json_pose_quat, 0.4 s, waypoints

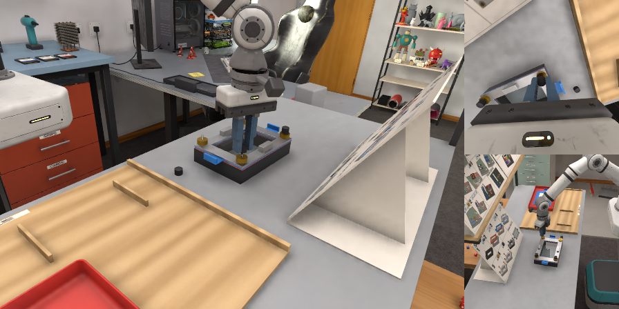R 616 270 86, -1 0 -100, -47 -88 0, 16. Base. Camera 881 -238 369, -44 77 -47, 85 52 6
{"arm": {"position": [0.616, 0.270, 0.086], "rotation": [0.001, 0.971, -0.240, -0.003], "gripper": 0.016}, "base": [0.000, 0.000, 0.000]}

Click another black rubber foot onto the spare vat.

{"arm": {"position": [0.616, 0.270, 0.075], "rotation": [-0.002, 0.971, -0.240, 0.001], "gripper": 0.008}}
